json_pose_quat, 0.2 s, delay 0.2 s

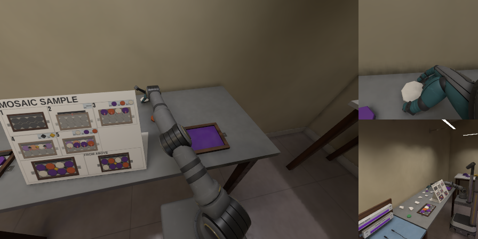R 742 209 865, 33 55 -77, 86 -51 0, 40, tips 13 4 105, 13 75 106, 6 37 62. Base. Head -12 44. Camera 21 142 1345, 70 -15 -69, -21 -98 0
{"arm": {"position": [0.742, 0.209, 0.865], "rotation": [0.170, -0.816, -0.466, -0.296], "gripper": 0.040, "thumb": [0.013, 0.004, 0.105], "index": [0.013, 0.075, 0.106], "middle": [0.006, 0.037, 0.062]}, "base": [0.000, 0.000, 0.000], "head": [-0.211, 0.766]}

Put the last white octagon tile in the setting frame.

{"arm": {"position": [0.742, 0.209, 0.862], "rotation": [0.170, -0.817, -0.465, -0.296], "gripper": 0.020, "thumb": [0.013, 0.011, 0.105], "index": [0.013, 0.067, 0.106], "middle": [0.006, 0.037, 0.061]}}
